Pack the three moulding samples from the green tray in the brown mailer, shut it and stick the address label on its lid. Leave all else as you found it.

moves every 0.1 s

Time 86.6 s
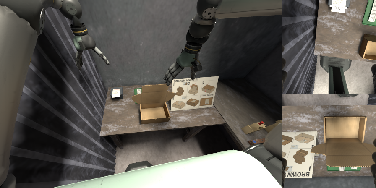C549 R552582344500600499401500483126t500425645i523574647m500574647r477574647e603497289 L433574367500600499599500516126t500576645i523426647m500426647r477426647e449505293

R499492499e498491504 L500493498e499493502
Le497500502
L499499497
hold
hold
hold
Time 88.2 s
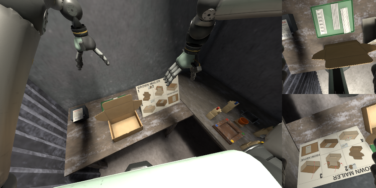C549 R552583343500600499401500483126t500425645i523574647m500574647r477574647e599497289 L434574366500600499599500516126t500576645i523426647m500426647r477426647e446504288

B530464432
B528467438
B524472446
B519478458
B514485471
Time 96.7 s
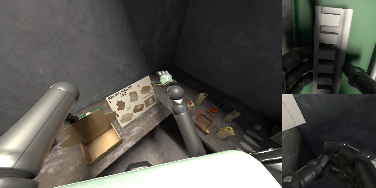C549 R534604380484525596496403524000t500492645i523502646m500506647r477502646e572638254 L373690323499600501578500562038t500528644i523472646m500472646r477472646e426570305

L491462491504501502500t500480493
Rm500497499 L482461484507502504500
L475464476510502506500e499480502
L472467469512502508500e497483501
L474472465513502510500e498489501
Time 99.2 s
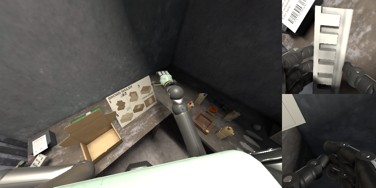C549 R534604381484525596496403524000t500492645i523502646m500506647r477502646e572638255 L344676252482591538590531469038t500528644i523472646m500472646r477472646e437636249

L515498498484508498500
L522497498485509499500
R501499498 L530495498485510501500
L538491498487510502500
L547487499491509501500
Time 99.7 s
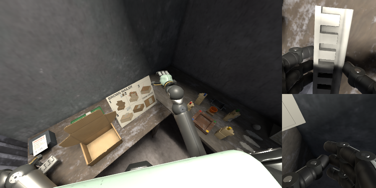C549 R534604381484525596496403524000t500492645i523502646m500506647r477502646e572638255 L360674251486598514583519447038t500528644i523472646m500472646r477472646e444640214

L551484501494508499500
L552483506496507498500e510489455
L548485513499506498500e506490467
L545488522501506497500e503493480
L544491529502506496500e499496489
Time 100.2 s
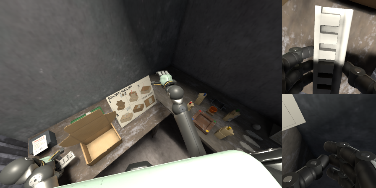C549 R534604381484525596496403524000t500492645i523502646m500506647r477502646e571638255 L387667259491599510576513436038t500528644i523472646m500472646r477472646e449634191

L542494532503505496500e496498495
L542496533503505497500
L542498533503506497500
L542500533503506497500
L542500534504506498500
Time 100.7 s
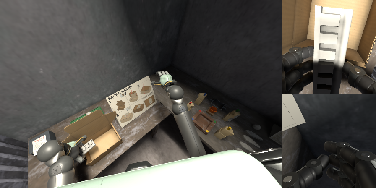C549 R534604381484525596496403524000t500492645i523502646m500506647r477502646e571638255 L412666276498599514569512429038t500528644i523472646m500472646r477472646e444633189

L542501534504506498500
L539501533503505497500
L535500530503505498500
L525499522503504499500
L514498514502502499500
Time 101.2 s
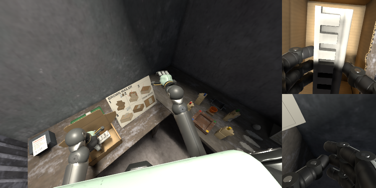C549 R534604381484525596496403524000t500492645i523502646m500506647r477502646e571638255 L431668290502598518563512424038t500528644i523472646m500472646r477472646e438635194

L505498507501501499500
Rt500502499
hold
hold
hold
hold
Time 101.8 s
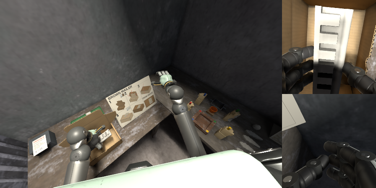C549 R534604381484525596496403524000t500491645i523502646m500506647r477502646e571638255 L431667292503598518563512423038t500528644i523472646m500472646r477472646e439636196

hold
Rt500503499m500496499
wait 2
L499505500499500500500
L499513500498500500500
L499523501495501501500
L499532501493501502500t500481494i500512497r500512497
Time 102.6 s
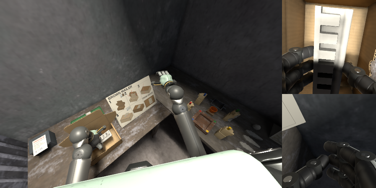C549 R534604381484525596496403524000t500491645i523502646m500506648r477502646e571638255 L431673292502599514563509423038t500528644i523472646m500472646r477472646e439637198

L498536502493500502500
L498535501493500501500
Rm500497498 L499529500494500501500
L500523500496500501500
L500517499
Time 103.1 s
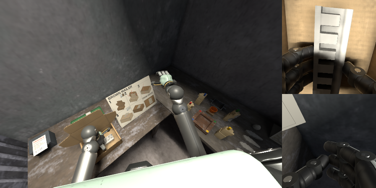C549 R534604381484525596496403524000t500491645i523502646m500506647r477502646e571638255 L430691293500600502562501422038t500528644i523472646m500472646r477472646e437638203

Rm500497499 L500512499499500500500t500485496i500509498m500509498r500509498
Rt500502499 L500505499t500495499i500503499m500503499r500503499
Lt500501500i500499500m500499500r500499500
hold
Lt500501500i500499500m500499500r500499500
Lt500501500i500499500m500499500r500499500
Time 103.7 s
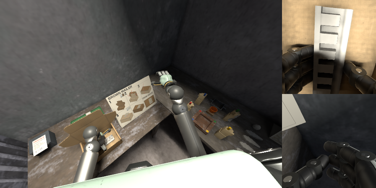C549 R534604381484525596496403524000t500491645i523502646m500506647r477502646e571638255 L430695293500600500562500422042t500530645i523470646m500470646r477470646e438638204

Lt500503500i500497500m500497500r500497500
Rt500503499m500496499 Lt500507500i500494500m500494500r500494500
L500500499t500508500i500495500m500495500r500495500
Lm500497500r500497500
hold
hold
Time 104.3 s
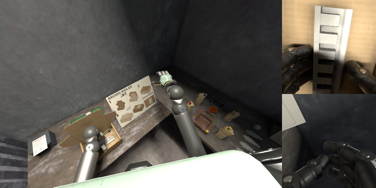C549 R534604381484525596496403524000t500492645i523502646m500506648r477502646e571638255 L430695293500600501562501422054t500537644i523465646m500465646r477465646e438638204

hold
hold
Rm500497498 L500492499501500500500
L501483498502500500500
L501471497504500499500t500499500
Rm500497499 L502462497506500499500
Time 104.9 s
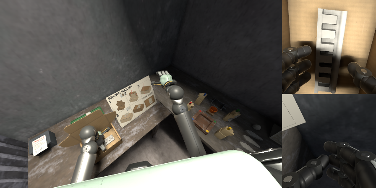C549 R534604381484525596496403524000t500492645i523502646m500506647r477502646e571638255 L430685292501600505562504422055t500538645i523465646m500465646r477465646e437638202

Rt500502499 L505458498507501500500
L509460501507502500500
L518464508507505501500
L528469515508508502500
L534472520509509502500
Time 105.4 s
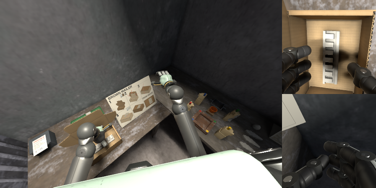C549 R534604381484525596496403524000t500492645i523502646m500506647r477502646e571638255 L440665298500598520555517418054t500537645i523465646m500465646r477465646e430637201

Rt500503499m500496499 L538472523509510502500
L537470525509511502500
L535469526509511502500
L530467527509510502500
L525464528511509504500
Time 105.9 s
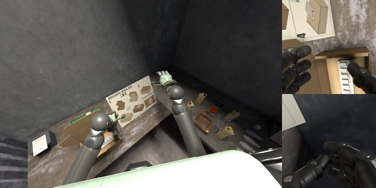C549 R534604381484525596496403524000t500492645i523502646m500506648r477502646e571638255 L459648313500593537537534414054t500537645i523465646m500465646r477465646e423638219

L517464528512508506500
L509465527512506507500
Rm500497498 L501466527513504509500
L495468526514503510500
L489470524515502510500
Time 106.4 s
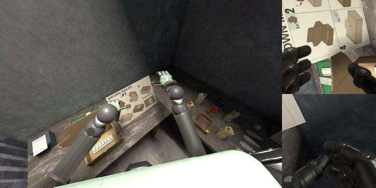C549 R534604381484525596496403524000t500492645i523502646m500506647r477502646e571638254 L461630328489580559521560423054t500537645i523465646m500465646r477465646e413633242

Rt500502499 L485472523515501511500
L480474522515501511500
L476475522514501511500
L471477521513500511500
L466479520512500512500
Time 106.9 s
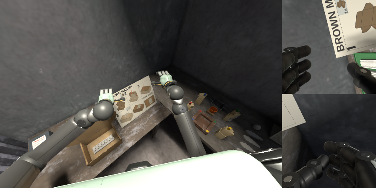C549 R534604381484525596496403524000t500492645i523502646m500506647r477502646e571638254 L447616342474557578504581442054t500537645i523465646m500465646r477465646e391616255

L461482519511500512500
L457486518508501512500
L453492518504502513500
L455500517500503513500
L459508515495505513500
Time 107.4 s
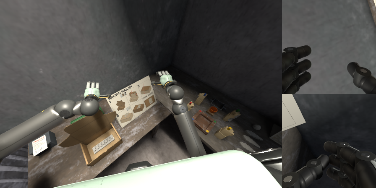C549 R534604381484525596496403524000t500492645i523502646m500506647r477502646e572638254 L423612353465542584481584450054t500537645i523465646m500465646r477465646e371591256

L467515513491508512500
L475521510489509510500
L480523508488510509500
L485525505487511507500e496495497
L488525503487511506500e497495499
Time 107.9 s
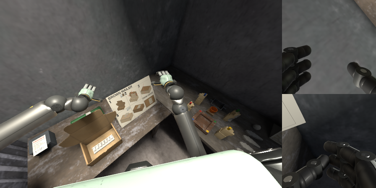C549 R534603381484525596496403524000t500492645i523502646m500506647r477502646e572638254 L411624358472554579457566439054t500537645i523465646m500465646r477465646e366584251

L490526500486511505500e498496500
L490525496486511503500
L489524493485511502500
L488524490484510501500
L489524487484509500500
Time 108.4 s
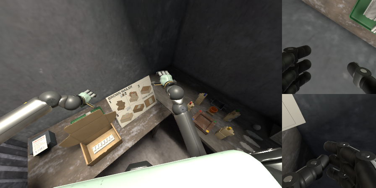C549 R534603381484525596496403524000t500492645i523502646m500506647r477502646e572638254 L404640354484574565441546434054t500537645i523465646m500465646r477465646e364582250

L489524485484509500500
L489524483484509499500
L489524482483508499500
L489525481483507499500
L490527481483507500500
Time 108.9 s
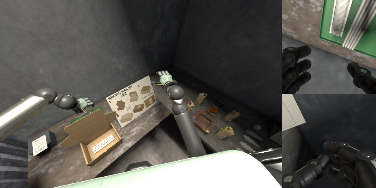C549 R534603381484525596496403524000t500492645i523502646m500506647r477502646e572638254 L398654344494591541431526433054t500537645i523465646m500465646r477465646e364581251

L491528482483507501500
L493528484483507502500
L495529485484508503500e512503523
L496528487486508503500e511498523
L496520491489505503500e509497520
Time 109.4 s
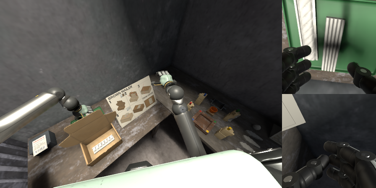C549 R534604380484525596496403524000t500492645i523502646m500506647r477502646e572638254 L394671336494599514421503439054t500537645i523465646m500465646r477465646e369582260

L498512494493503502500e507498514
L500505496497502501500
hold
hold
hold
hold
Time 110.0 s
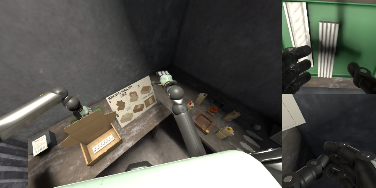C549 R534604380484525596496403524000t500492645i523502646m500506647r477502646e572638254 L393673335493599510419500441054t500537645i523465646m500465646r477465646e371582263

hold
hold
Rt500503499m500496499 L502499499
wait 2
Rt500502499
hold
L500501501
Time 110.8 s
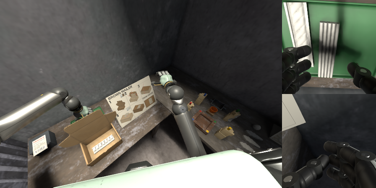C549 R534604380484525596496403524000t500492645i523502646m500506647r477502646e572638254 L394673335493599510419500441054t500537645i523465646m500465646r477465646e371582263

L498505503499500499500
L495512506497499498500
L491520510495499496500
L490525511494500495500
L491524510495500497500
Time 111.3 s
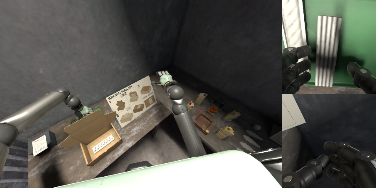C549 R534604381484525596496403524000t500492645i523502646m500506647r477502646e572638254 L390683340499600502420500440054t500537645i523465646m500465646r477465646e377585270

L493522508497500498500
L496519505
L498515501
L500510499
L500506498
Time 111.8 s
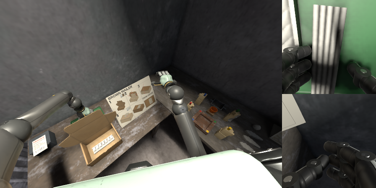C549 R534604380484525596496403524000t500492645i523502646m500506647r477502646e572638254 L388692342500600500420500440054t500537645i523465646m500465646r477465646e383589275

L498503498
L497502497
L497502496
L497502495t500497500i500503500m500503500r500503500
L498502496t500493500i500507500m500507500r500507500
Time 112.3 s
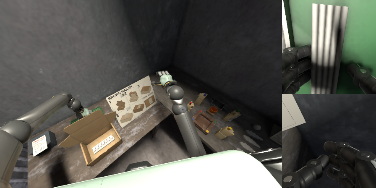C549 R534604380484525596496403524000t500492645i523502646m500506647r477502646e572638254 L386694340500600500420500440053t500536645i523466646m500466646r477466646e383589274

L499501497t500490500i500510500m500510500r500510500
Lt500495500i500503500m500503500r500503500
hold
Lt500491497i500502499m500502499r500502499
Lt500483495i500507498m500507498r500507498
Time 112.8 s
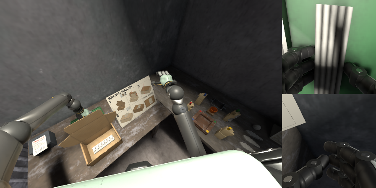C549 R534604380484525596496403524000t500492645i523502646m500506647r477502646e572638254 L385695340500600500420500440041t500529644i523471646m500471646r477471646e383589274

Lt500482494i500508498m500508498r500508498
L501498499t500481495i500512498m500512498r500512498
hold
Li500512498m500512498r500512498
Lt500481494
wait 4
L501498498
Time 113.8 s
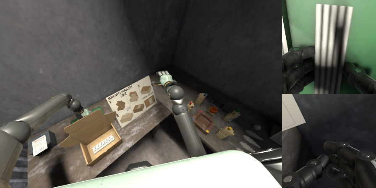C549 R534604380484525596496403524000t500492645i523502646m500506647r477502646e572638254 L385695340500600500420500440038t500529644i523472646m500472646r477472646e383589274

Rm500497498
hold
Rm500497499
hold
L501497499
L501491499
L501483499
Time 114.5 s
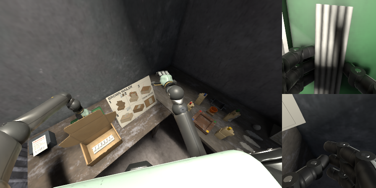C549 R534604380484525596496403524000t500492645i523502646m500506647r477502646e572638254 L386693340500600500420500440038t500529644i523472646m500472646r477472646e382589273

L503473500502499500500
L505466502504498498500
L510463507507497496500
L515465512511496494500
L518466516514494493500
